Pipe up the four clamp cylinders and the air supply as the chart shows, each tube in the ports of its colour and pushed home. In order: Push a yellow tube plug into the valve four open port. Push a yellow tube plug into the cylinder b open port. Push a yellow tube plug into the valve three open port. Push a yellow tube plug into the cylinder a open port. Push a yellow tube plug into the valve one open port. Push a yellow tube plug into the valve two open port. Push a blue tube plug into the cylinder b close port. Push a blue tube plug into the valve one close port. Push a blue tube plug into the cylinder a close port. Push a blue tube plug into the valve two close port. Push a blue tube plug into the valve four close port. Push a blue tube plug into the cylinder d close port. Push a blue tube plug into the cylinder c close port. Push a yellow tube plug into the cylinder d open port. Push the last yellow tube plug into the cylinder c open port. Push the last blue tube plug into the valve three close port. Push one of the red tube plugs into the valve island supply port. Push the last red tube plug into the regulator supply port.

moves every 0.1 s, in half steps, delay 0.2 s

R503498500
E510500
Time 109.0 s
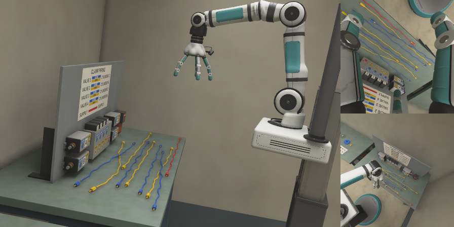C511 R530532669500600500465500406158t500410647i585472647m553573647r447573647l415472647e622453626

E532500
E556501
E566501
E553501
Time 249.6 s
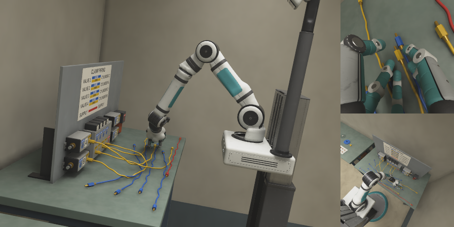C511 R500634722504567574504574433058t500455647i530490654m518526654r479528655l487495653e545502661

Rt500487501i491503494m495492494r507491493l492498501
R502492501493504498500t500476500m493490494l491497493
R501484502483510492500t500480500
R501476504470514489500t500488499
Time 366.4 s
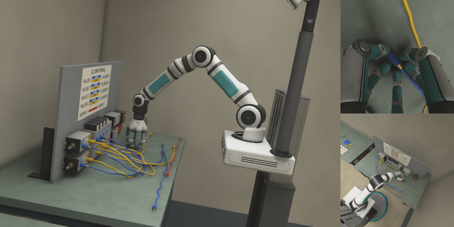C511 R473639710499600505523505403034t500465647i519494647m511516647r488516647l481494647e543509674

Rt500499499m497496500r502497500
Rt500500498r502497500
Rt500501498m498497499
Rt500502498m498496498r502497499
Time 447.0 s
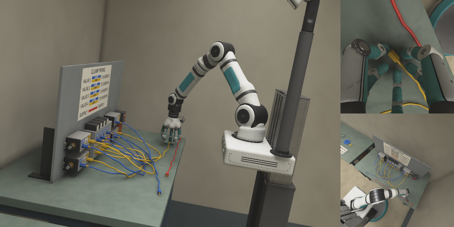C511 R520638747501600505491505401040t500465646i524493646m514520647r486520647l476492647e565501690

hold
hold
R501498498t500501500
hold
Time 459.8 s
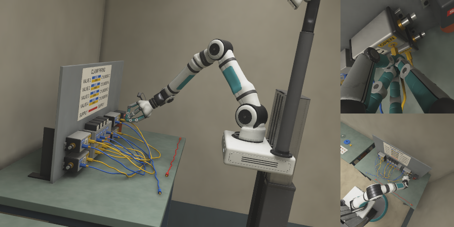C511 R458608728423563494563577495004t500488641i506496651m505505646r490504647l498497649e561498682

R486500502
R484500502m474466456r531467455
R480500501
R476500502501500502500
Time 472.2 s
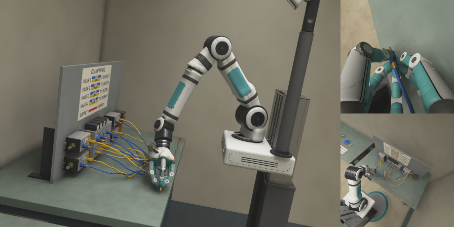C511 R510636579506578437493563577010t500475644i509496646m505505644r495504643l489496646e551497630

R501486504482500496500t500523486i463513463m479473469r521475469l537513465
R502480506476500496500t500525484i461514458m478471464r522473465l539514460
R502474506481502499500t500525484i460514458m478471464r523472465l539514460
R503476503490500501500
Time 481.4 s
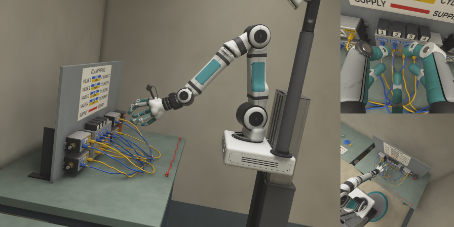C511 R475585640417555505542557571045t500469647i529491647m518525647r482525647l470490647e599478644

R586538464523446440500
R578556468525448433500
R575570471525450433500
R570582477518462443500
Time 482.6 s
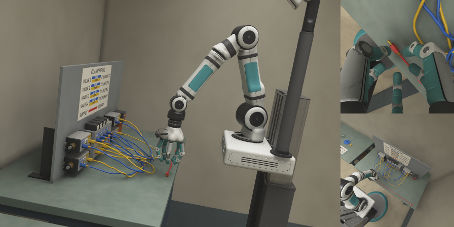C511 R517626626500600495513505599045t500469647i529491647m518525647r482525647l470490647e578482640

hold
Rt500496500i494502500m496495500r503495500l506502500
hold
Ri495501500
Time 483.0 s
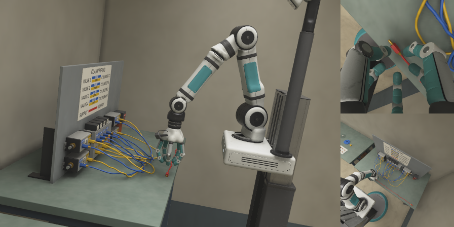C511 R517626626500600495513505599045t500469647i528491647m518524647r483524647l471490647e578482640

hold
hold
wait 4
R504522505500498500500
R506544507
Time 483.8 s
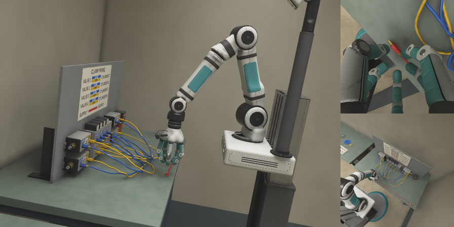C511 R517626626499600495513505599040t500465647i523492647m514520647r485520647l476492647e578482640

R504548505500498500500
R502538506
R503528503
R503518503501500502500
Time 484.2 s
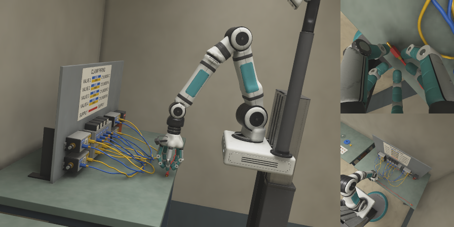C511 R518635627500600495512505599040t500465647i523492647m514520647r485520647l476492647e569485639

R502512501
R502510501
hold
hold
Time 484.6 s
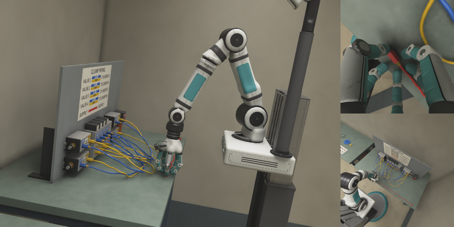C511 R518639627499600495512505599040t500465647i523492647m514520647r485520647l476492647e566486638

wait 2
Rt500500499
hold
Ri496501500m498497500r502497500l504502500
Rt500500501
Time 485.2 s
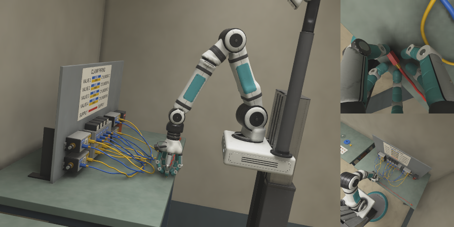C511 R518639627499600495512505599040t500465646i523492647m514520647r485520647l476492647e566486638

Rt500501502i496502500m498497500r502497500l505502500
Ri496501499m498497500r503497500l504501499
Rm498497500r503497500
Rm498497500r502497500
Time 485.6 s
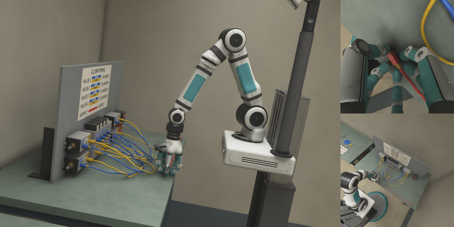C511 R518639627499600495512505599035t500466647i519494647m512517647r488517647l481494647e566486638

Rm498497500r502496500
Rt500499499m497496500r502496500
hold
Rt500498498
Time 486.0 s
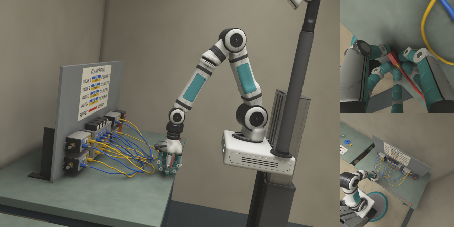C511 R518639627499600495512505599029t500466647i517494646m510513647r490513647l482494646e566486638

hold
Rt500500499
Rt500501500
Rt500498501i500501500m498498499r502498499l501500500
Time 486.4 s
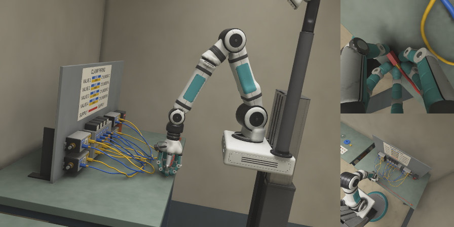C511 R518639627499600495512505599028t500465645i517494646m509512647r491512647l482494646e566487638

R503498503488500501500t500502501i496502500m496495499r504495499l504501500
R504498505476500502500
R502496508470500504500t500504501i496501500m499500499r502500499l505502500
R502496508468500503500t500499500i495501500l505502500
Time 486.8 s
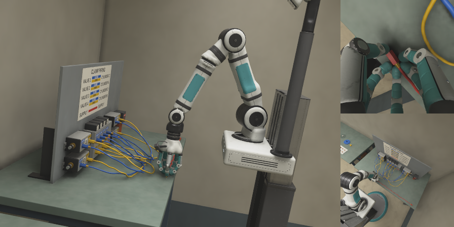C511 R518639627498599487512513598025t500465646i515495646m508510648r491510648l485495647e565486640

R502496508464500504500t500501500i499500500m497498499r503499499l501501500
R502494508460500505500t500505498i493502496m492492495r507492495l507502495
R503494510458500507500t500511496i487504491m488486491r511486491l514504491
R501492510454500506500t500514495i482506488m486483487r514483487l519506488
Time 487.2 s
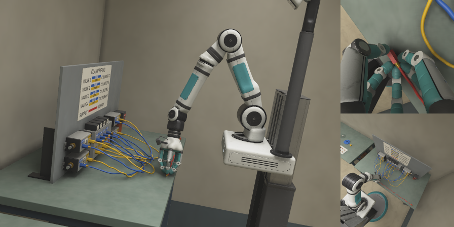C511 R518638628495590458511543590021t500468646i513495647m508508647r491508647l486495647e563488648

R500490508458500505500t500510496m486484487
R502492506476500504500
Rr514486488
Ri483507489
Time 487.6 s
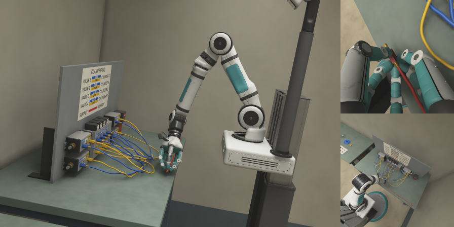C511 R518636629492578438510563577016t500472645i512495646m507506646r492506646l487494646e557492658

hold
hold
R501492504486500502500
R502482506474500503500t500517491i472510479m480477477r520477478l528511478
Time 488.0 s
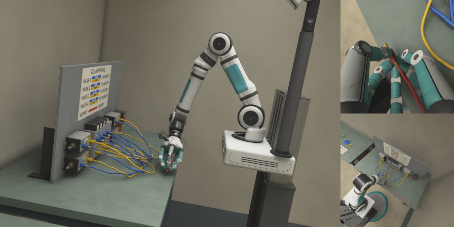C511 R518636628492578438510562578016t500472645i512494646m507506646r492506646l487494646e557492658

R502476508476500504500t500528483i461514463m473468460r527468461l539515462
R504474505486500502500t500529482i460515461m473467458r527468459l540515460
R504476501r527468459l540515460
R502482499498500501500
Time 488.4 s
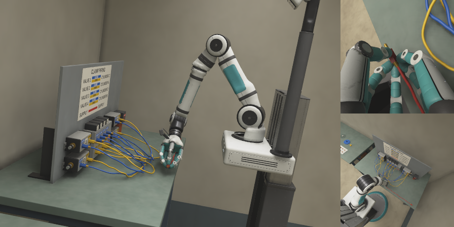C511 R518631629491568427508574567013t500472645i512494646m507503645r493504645l488495646e557493662

R502490499
hold
hold
hold
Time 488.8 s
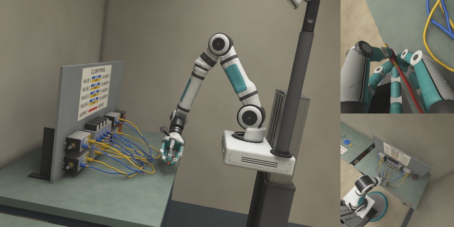C511 R518629629491567427508574567013t500472645i512494646m507503645r493504645l488495646e558492662

R497476505502502506500
R489452511505506511500
R478434527509520512500
R465428541510538508500
R455434556509550504500
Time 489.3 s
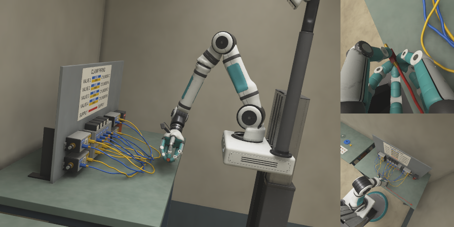C511 R516623631485569429507573568013t500472645i512494646m507503645r493504645l488495646e568486659

R449448566506556498500
R446464569500558494500
R444478569497560490500
R444490569493560489500
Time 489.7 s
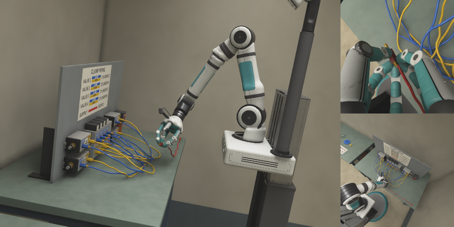C511 R503610645457572446536569563013t500472645i512494646m507503645r493504645l488495646e583481655

R444498567491558488500
R442508568488558487500
R439514564486558487500
R436524563486558487500
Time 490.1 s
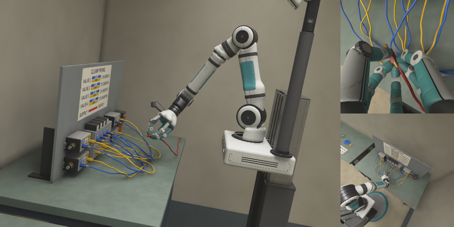C511 R490609661444574463565567536013t500472645i512494646m507503645r493504645l488495646e580482656

R434532562484556486500
R428540557484552488500
R427548551484548488500
R426558541487542489500
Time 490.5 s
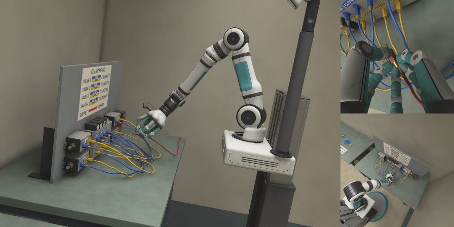C511 R475616674439576478579562497013t500472645i512494646m507503645r494504645l488495646e569487662

R428562532490532492500
R441554520495518495500
R458542512
R478522504t500523485i464514464m477472463r522471463l537513463
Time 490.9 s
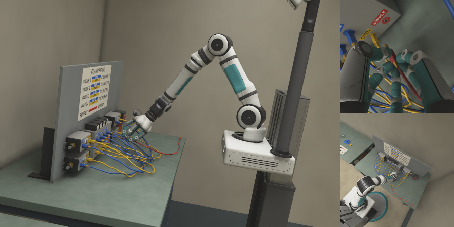C511 R460628682441579485579555473005t500477643i508495644m504500643r497503643l490496645e553497667

hold
R502498499r523470462
Rl538513462
Ri463515462m476472462
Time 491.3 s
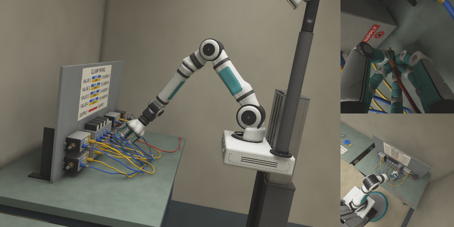C511 R457631682440579486579555473005t500477643i509494645m504501643r496503644l490496645e550500668

hold
hold
Rr524470461
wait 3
R501500498500502506500
R503500497501502512500
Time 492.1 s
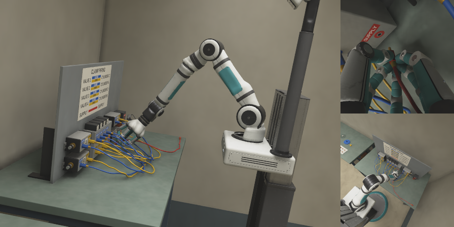C511 R457632682440579486579555474006t500477643i509494645m504501643r496503644l490496645e550500668

R504502499502504516500
R502502501502506522500
R500504500504508528500
R500504500505510532500
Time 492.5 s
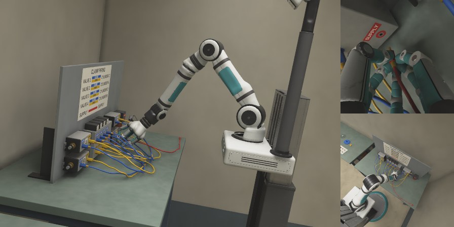C511 R457632682429570489569566471006t500477643i509494645m504501643r496503644l490496645e549500668

R500504500506512536500
R498506501505514540500
R496506501504512538500
R497504503505510532500
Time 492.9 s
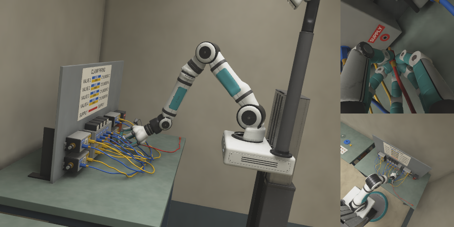C511 R456633682413549498547583469006t500477643i509494645m504501643r496503644l490496645e544506669

R499502502503506520500
hold
R501498498501500504500
R502498499
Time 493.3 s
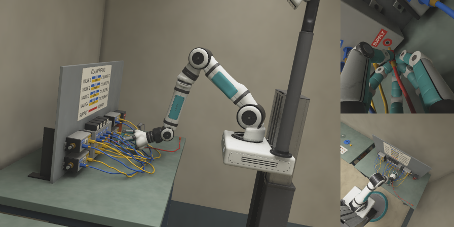C511 R455633683408538503535588469006t500477643i509494645m504501643r496503644l490496645e539511671

hold
hold
R494498502500502500500
R484496502499504498500
R482496503
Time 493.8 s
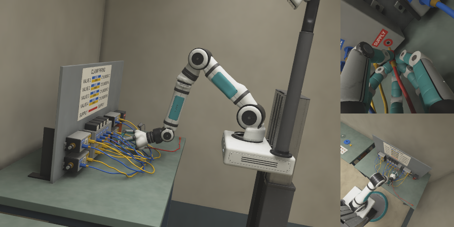C511 R454633683407538503535589469006t500477643i509494645m504501643r496503644l490496645e539512670

R488496501
R494500502
R494500502
R494498502
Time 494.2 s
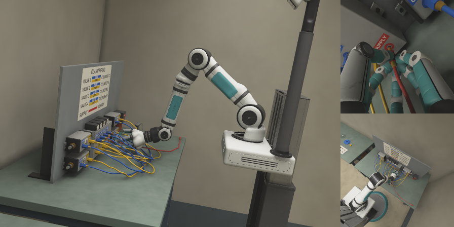C511 R451633683408538504535588469006t500477643i509494645m504501643r496503644l490496645e538512669

R494498502
R496498501
hold
hold
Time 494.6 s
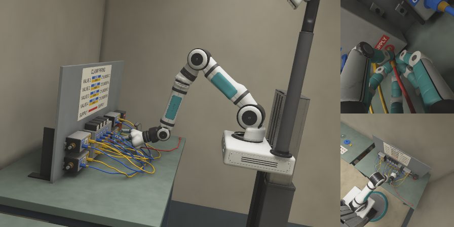C511 R450633683408538504535588469006t500477643i509494645m504501643r496503644l490496645e538513669

R494498502
R488498503
R486498504
R486498502
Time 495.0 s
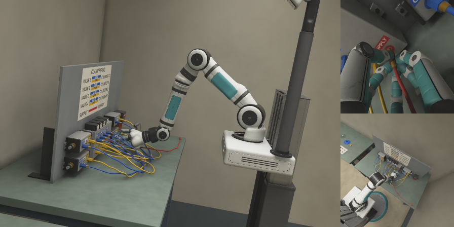C511 R449634683408538504535588469006t500477642i509494645m504501643r496503644l490496645e537513669

R484496502
R480496503
R478498504
R478498504
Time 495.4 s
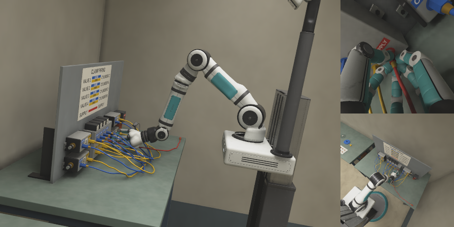C511 R447633683408538504535588469006t500477642i509494645m504501643r496503644l490496645e537513669

R480498503
hold
R482498503
hold
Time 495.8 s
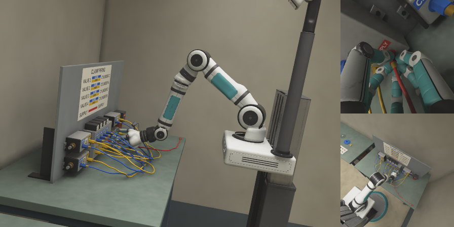C511 R447633683408538504535588469006t500478642i509494645m504501644r496504644l490497645e537514669

Rt500517490i470512473m480477473r519475472l531510473
R486498502t500506497i488505493m492491492r508490492l512504493
R488498503t500499500i499500500m500499500r500499500l501500500
R492500502i500500499m500500499r500499500l500499500
R498500501t500498501i499500499m499500499r500499499l501500499
R502500499t500499500i499501498m499500498r500499498l501500498
Rt500497500i500501498m500501499r499501498l500500498
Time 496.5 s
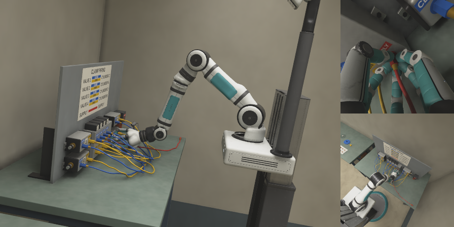C511 R446633684408538504535588469010t500476642i513492647m506503645r495506646l487496647e537514669

Rt500490502i507500499m504508500r496506499l493498499
Rt500484504i512499500m506513502r493510501l489497500
Ri514498501m508515502r492512501l487496501
R504494501t500487504m508514502r492513501l490497501
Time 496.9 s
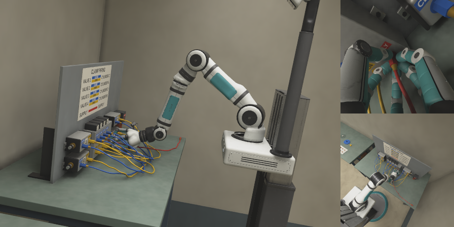C511 R446634684408539504535588469023t500470643i518492645m509509644r491511645l482494645e537514669

R509490502t500487505i506499501m507511502r494509501l493498501
R516490500t500487505m506510502r496506501l495499501
R525490499t500488503m505509501
R534482501m503507500l497499500
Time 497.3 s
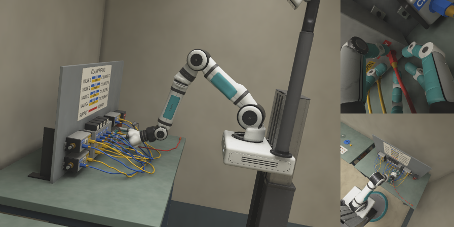C511 R448633683408539504535588469046t500461646i528490646m516521646r483523646l472491646e538512669

R540470502t500503499m501501500l498499500
R538452504t500508499m499498500
R538442508t500509499
R544432511501500502500t500507499l501500500
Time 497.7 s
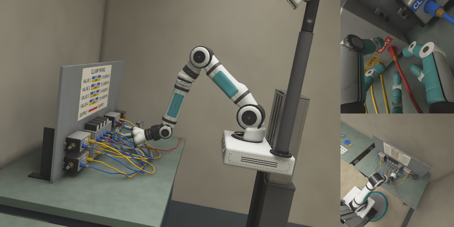C511 R455626684408538504535588469055t500456647i528490646m519527647r482524647l469490647e544506669

R554424514505500503500m499499500
R562426531525492501500t500504500l502501500
R569434549549478499500t500503500
R572446565566466499500t500503500
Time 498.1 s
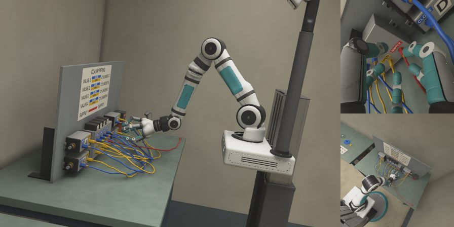C511 R464613686407537505534590473050t500463646i528490646m518525647r482524647l470490647e559494667

R572458574576462496500t500503500
R566470575579460495500t500503500
R561476571579458495500t500503500
R554482568579458495500
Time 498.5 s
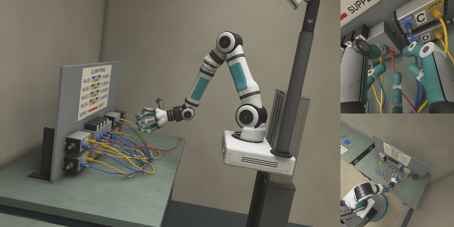C511 R481602702407538500535586536046t500467647i528490647m518525647r482524647l471491647e574487671

R551484567579456493500t500502500
R548488564579454493500t500501500
R545490560577452494500
R541492559575452492500
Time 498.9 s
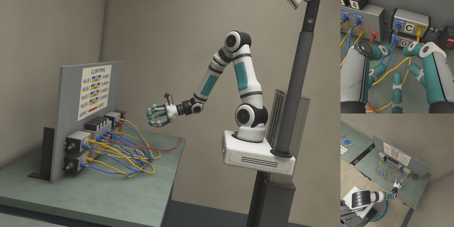C511 R493599716410544494517547587045t500470646i528490647m518525647r482524647l471491647e582486675

R541494557574450490500
R540496555574448490500
R538496554572446489500
R535498553569444487500
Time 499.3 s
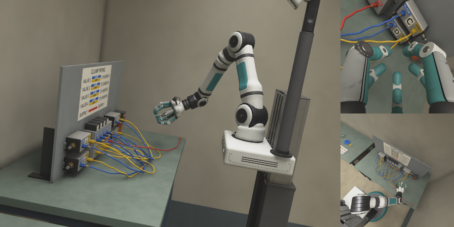C511 R502598729417554488481492598045t500470646i528490647m518525647r482524647l471491647e585486678

R535498553567442488500
R535500553565440486500
R535502553564438485500
R533504551562436485500
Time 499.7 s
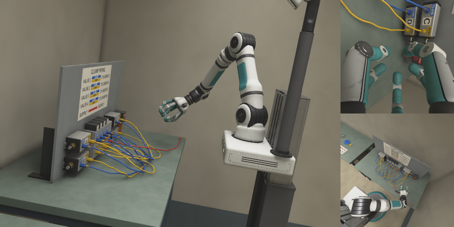C511 R510598741428568485441452566045t500470646i528490647m518525647r482524647l471491647e587487681

R533504551560434484500
R535506553557432480500
R536508555554430479500
R534510555550428478500
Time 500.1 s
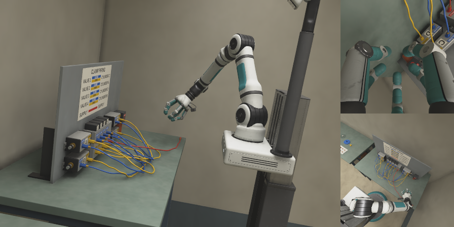C511 R518600752445582487417445504045t500470646i528490647m518525647r482524647l471491647e586489685

R534512555548428477500
R536516556545426475500
R539522558540424472500
R538530562537424469500
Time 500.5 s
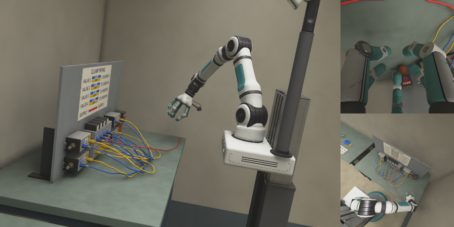C511 R526604765465594494425468442045t500470646i528490647m518525647r482524647l471491647e584492689

R538538564532422466500
R538552562526422466500
R535568559520426466500
R526572543510450475500
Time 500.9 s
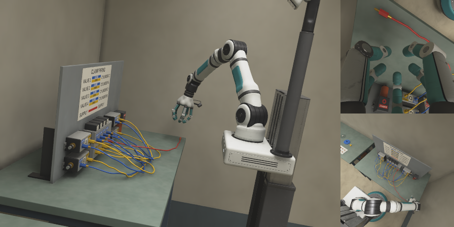C511 R535612780489599503468500405045t500470646i528490647m518525647r482524647l471491647e579500697

R515566523501480487500
R508542506498498494500
R504516499
hold
